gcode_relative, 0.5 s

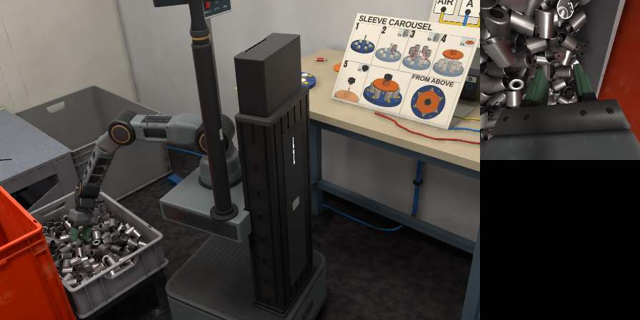R 571 263 427, 5 48 -87, 16 86 48, 42. Base. Camera -794 1132 1543, 49 -72 -50, -85 -51 -9

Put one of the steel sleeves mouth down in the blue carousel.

G91 G1 X1.6 Y46.7 Z-3.2 A-13.1 B-21.6 C-15.1 S41.7
